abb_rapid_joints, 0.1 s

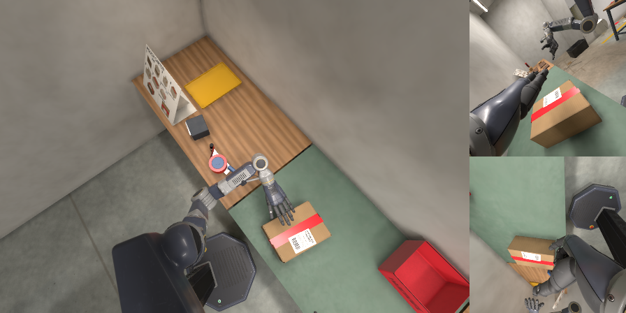R joints 41 11 -5 104 56 -115 112, 420 -218 261, 48 87 -8, -14 -1 -99, 61, tips 15 -4 124, 15 99 125, 6 44 74, -10 40 66, -21 39 60. L joints 63 37 -50 82 89 -103 -79, 430 233 241, 4 -37 -93, -10 92 -37, 31, tips 56 -104 75, 27 -143 97, 5 -155 100, -18 -145 98, -40 -123 85. Torso joints 703. Base. Camera 260 173 1266, 8 33 -94, 93 -36 -4
T_ROB_R: MoveAbsJ [41.2,11.4,-5.2,104.4,55.6,-115.3,111.7], vmax, fine, tool0;
T_ROB_R: g_MoveTo 60.7;
T_ROB_R: Set_thumb [14.8,-4.4,124.3];
T_ROB_R: Set_index [14.7,98.9,125.2];
T_ROB_R: Set_middle [6.5,43.6,74.3];
T_ROB_R: Set_ring [-9.9,40.2,66.0];
T_ROB_R: Set_little [-21.5,38.9,59.5];
T_ROB_L: MoveAbsJ [63.2,37.0,-50.0,81.6,89.3,-102.5,-79.4], vmax, fine, tool0;
T_ROB_L: g_MoveTo 30.6;
T_ROB_L: Set_thumb [55.8,-103.7,74.7];
T_ROB_L: Set_index [26.6,-143.2,96.9];
T_ROB_L: Set_middle [4.7,-155.5,99.9];
T_ROB_L: Set_ring [-17.6,-144.8,97.5];
T_ROB_L: Set_little [-39.7,-122.9,85.0];
Set_torso [702.7];
Set_base [0.0,0.0,0.0];

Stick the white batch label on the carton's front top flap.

T_ROB_R: MoveAbsJ [56.7,15.3,-19.6,101.6,60.1,-115.2,112.2], vmax, fine, tool0;
T_ROB_R: g_MoveTo 71.5;
T_ROB_R: Set_thumb [14.9,-12.3,123.3];
T_ROB_R: Set_index [14.8,104.6,124.3];
T_ROB_R: Set_middle [6.5,43.4,73.7];
T_ROB_R: Set_ring [-9.9,40.1,65.4];
T_ROB_R: Set_little [-20.5,38.8,59.0];
T_ROB_L: MoveAbsJ [64.5,39.1,-49.4,83.0,91.7,-104.5,-77.2], vmax, fine, tool0;
T_ROB_L: g_MoveTo 30.3;
T_ROB_L: Set_thumb [56.4,-104.0,74.7];
T_ROB_L: Set_middle [4.7,-155.7,99.8];
T_ROB_L: Set_ring [-17.5,-144.9,97.5];
T_ROB_L: Set_little [-39.7,-122.8,85.1];
Set_base [0.1,-0.1,0.0];
